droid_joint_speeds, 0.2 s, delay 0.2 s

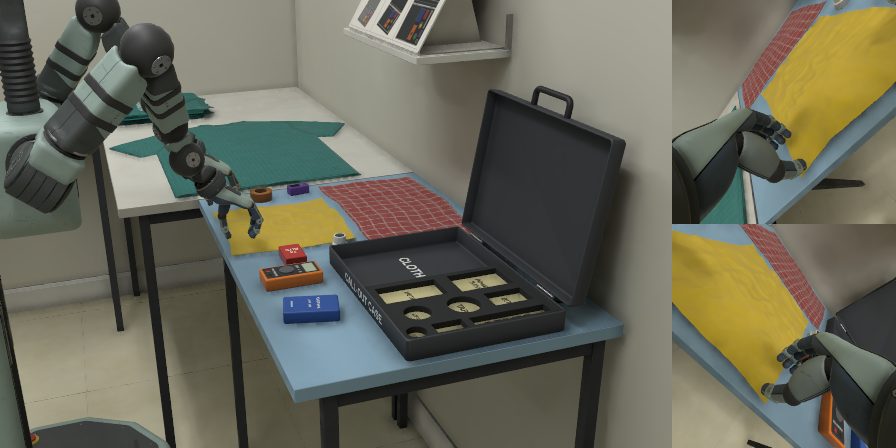R joints 141 9 40 132 44 18 19, 440 -101 843, 0 0 -100, 100 -1 0, 35, tips 13 16 105, 18 64 105, 3 64 105, -10 63 102. L joints 154 -15 14 133 5 17 21, 441 113 844, -1 -1 -100, -100 1 1, 35, tips 13 -16 104, 18 -63 105, 3 -64 105, -10 -63 102. Torso joints 614. Base. Camera 144 -1671 1484, 29 88 -37, 95 -32 -2

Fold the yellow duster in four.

[-0.09, -0.04, -0.04, 0.03, 0.00, 0.13, 0.04, 0.61, -0.003, -0.021, 0.005, 0.000, 0.003, 0.000, 0.000, 0.004, 0.005, 0.000, 0.000, 0.000, -0.16, 0.10, 0.09, 0.00, 0.19, 0.13, 0.01, 0.61, -0.003, 0.015, 0.005, 0.000, -0.013, 0.000, 0.000, -0.004, 0.005, 0.000, 0.000, 0.000, -0.001, 0.000, 0.000, 0.00]
